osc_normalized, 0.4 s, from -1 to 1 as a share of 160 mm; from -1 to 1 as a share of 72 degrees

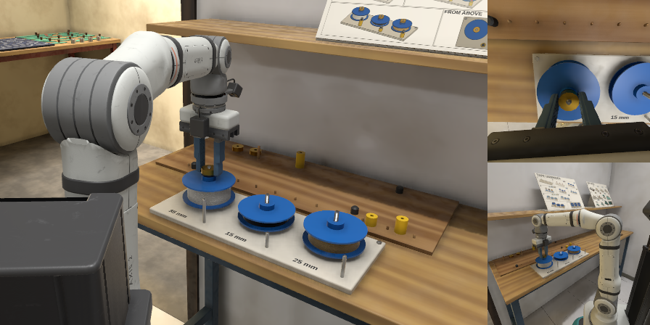R 444 -137 79, 0 0 -100, -55 -84 0, 31. Base. Camera -397 -123 438, 92 -9 -38, -9 -100 3

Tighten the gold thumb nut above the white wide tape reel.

[-0.002, -0.005, -0.002, -0.001, 0.000, -0.690, 0.64, 0.000, 0.000, 0.000]
